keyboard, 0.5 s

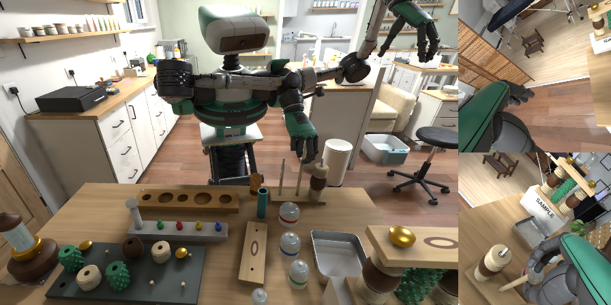R 217 362 574, 2 100 -4, 24 -5 -97, 22, tips 15 28 124, 24 65 125, 7 65 125, -10 41 66, -21 39 59. L 496 99 698, 0 100 0, -45 0 89, 96, tips 15 12 123, 21 -106 124, 4 -106 125, -13 -107 122, -28 -104 102. Base. Camera 530, -1 51 86, 100 2 0

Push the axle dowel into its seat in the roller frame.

R> a3 r25 k11 l7 x1
